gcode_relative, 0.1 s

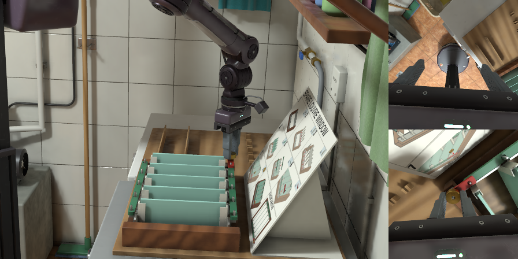R 345 -500 94, 0 0 -100, -98 -22 0, 26. L 482 36 479, 0 0 -100, 0 -100 0, 110. Base. Camera -783 -1547 669, 65 69 -32, 73 -68 4

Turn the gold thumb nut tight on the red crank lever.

T1 G91 G1 X0.0 Y0.0 Z0.0 A0.0 B0.0 C0.0 S41.1
